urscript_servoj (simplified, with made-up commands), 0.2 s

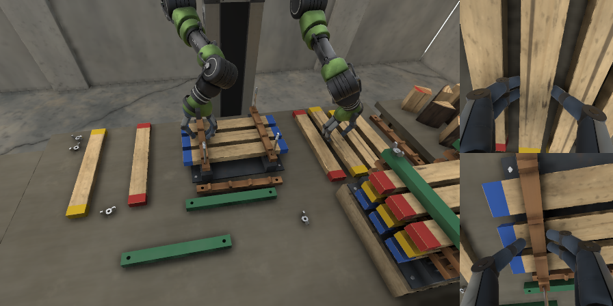R joints -15 -7 90 -38 -95 -71, 398 -204 86, 1 1 -100, 4 100 1, 33, tips 0 -25 146, 12 24 146, -12 24 146. L joints 3 -1 73 -42 -76 -80, 429 310 30, 0 0 -100, -3 100 0, 44, tips 0 30 145, 12 -31 146, -12 -31 146. Torso joints 825. Base. Camera 965 -222 629, -64 14 -75, 19 98 3
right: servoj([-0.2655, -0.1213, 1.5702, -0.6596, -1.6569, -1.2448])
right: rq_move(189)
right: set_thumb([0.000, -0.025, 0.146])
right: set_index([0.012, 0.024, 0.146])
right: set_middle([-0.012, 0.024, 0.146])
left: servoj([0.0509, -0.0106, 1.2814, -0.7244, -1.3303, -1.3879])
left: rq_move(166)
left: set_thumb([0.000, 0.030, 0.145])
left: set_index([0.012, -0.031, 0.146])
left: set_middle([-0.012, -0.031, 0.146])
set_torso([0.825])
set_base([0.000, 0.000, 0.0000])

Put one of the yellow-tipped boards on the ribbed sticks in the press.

right: servoj([-0.1682, -0.1524, 1.6897, -0.6792, -1.6675, -1.3756])
right: rq_move(178)
right: set_thumb([0.000, -0.029, 0.146])
right: set_index([0.012, 0.028, 0.146])
right: set_middle([-0.012, 0.028, 0.146])
left: servoj([-0.0034, -0.0624, 1.4525, -0.7098, -1.3988, -1.4813])
left: rq_move(196)
left: set_thumb([0.000, 0.005, 0.137])
left: set_index([0.012, -0.010, 0.141])
left: set_middle([-0.012, -0.010, 0.141])
set_base([0.000, 0.000, 0.0001])
